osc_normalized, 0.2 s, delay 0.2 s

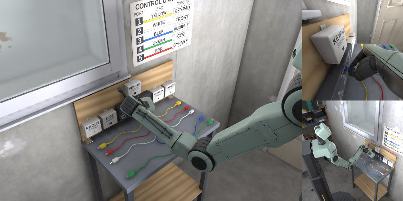R 712 266 69, 59 18 -79, 26 -97 -2, 0, tips 17 46 147, 21 70 150, 8 54 75, -14 52 67. Base. Camera -260 513 834, 78 -25 -58, -32 -95 -1

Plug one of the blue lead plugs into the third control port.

[-0.012, -0.010, 0.005, 0.000, 0.000, 0.000, 1.00, -0.008, -0.049, 0.031, -0.011, 0.048, 0.039, 0.000, 0.000, 0.000, 0.000, 0.000, 0.000, 0.002, 0.000, 0.000]
